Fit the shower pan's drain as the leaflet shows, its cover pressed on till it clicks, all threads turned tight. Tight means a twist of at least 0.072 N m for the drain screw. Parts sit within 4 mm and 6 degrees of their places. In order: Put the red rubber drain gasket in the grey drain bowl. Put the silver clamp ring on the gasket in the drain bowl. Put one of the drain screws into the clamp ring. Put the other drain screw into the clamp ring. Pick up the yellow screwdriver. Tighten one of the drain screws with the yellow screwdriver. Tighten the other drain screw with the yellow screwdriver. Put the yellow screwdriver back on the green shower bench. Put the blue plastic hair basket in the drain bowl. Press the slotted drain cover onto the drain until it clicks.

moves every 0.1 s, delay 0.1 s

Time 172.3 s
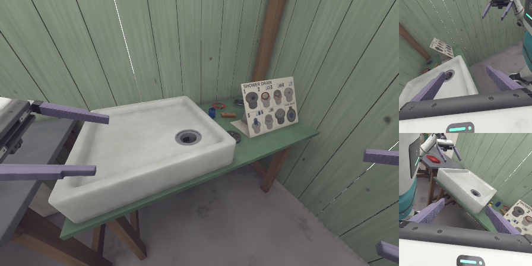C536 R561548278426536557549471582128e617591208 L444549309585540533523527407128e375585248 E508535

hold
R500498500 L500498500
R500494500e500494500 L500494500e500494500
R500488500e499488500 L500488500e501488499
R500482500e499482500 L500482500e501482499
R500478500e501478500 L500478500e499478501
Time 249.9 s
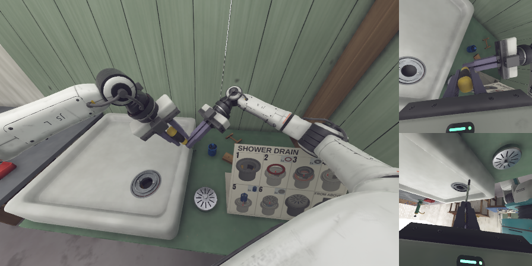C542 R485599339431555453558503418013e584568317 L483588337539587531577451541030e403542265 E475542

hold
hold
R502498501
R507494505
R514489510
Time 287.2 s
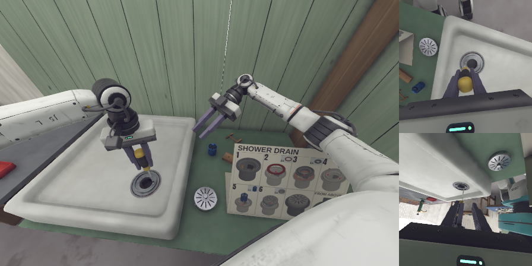C542 R496590346431555453558503418040e586563318 L450603319500600500409500459029e400534263 E475542

L501500500500450500500
L500500500500450499500
L500500500500450499500
L500500500500450500500
L501499500500450500500
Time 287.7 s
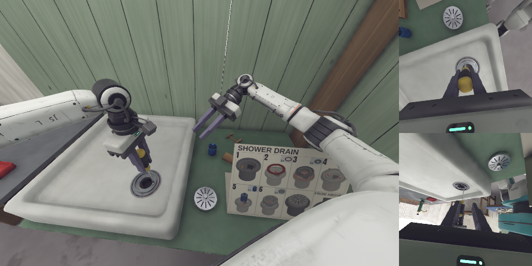C542 R496590346431555453558502418040e586563318 L450603319500600500482500402029e400534263 E475542

L501499500500450500500
L500500500500450500500
L500500500500450500500
L500500500500450500500
L500500500500450500500
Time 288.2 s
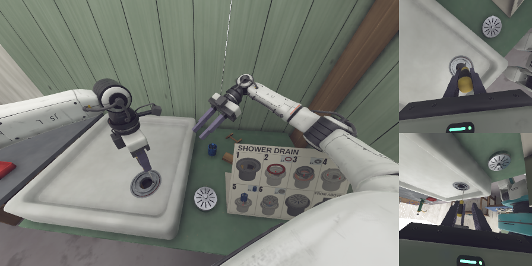C542 R496590346431555453558502418040e586563318 L450603319500600500570500429029e400533263 E475542

L500500501500450500500
L500499501500450500500e501493500
L500499500500450500500
L500500500501450500500
L499501500500450500500
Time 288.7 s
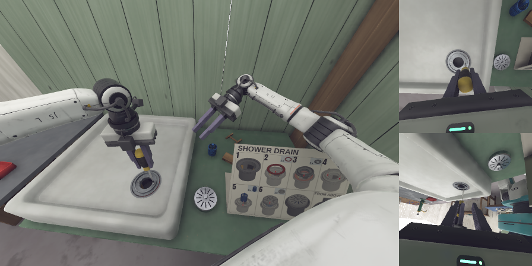C542 R496591346431555453558503418040e586563318 L450603319500600500599500517029e401532263 E475542

L500499500500450500500
L500499500500450500500
L500500500500452500500
L500505500500463500500
L500508500500480500500
